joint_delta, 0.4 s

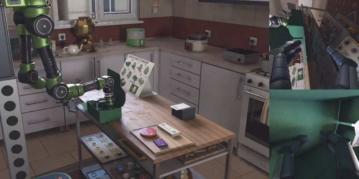R joints -12 4 89 -8 -93 -80, 466 -79 831, 2 53 -85, -4 85 53, 30, tips 0 -24 145, 12 23 146, -12 23 147. L joints 43 -14 82 33 -81 -115, 336 214 785, 44 -86 -26, -11 24 -97, 70, tips 0 44 146, 12 -43 146, -12 -43 147. Torso joints 699. Base. Camera -244 -1893 1631, 43 84 -32, 89 -46 0

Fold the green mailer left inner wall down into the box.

R503499489500511499526t500474502i500500500m500500500 L537578229660623387499t500500500i500500500m500500500 B500500500
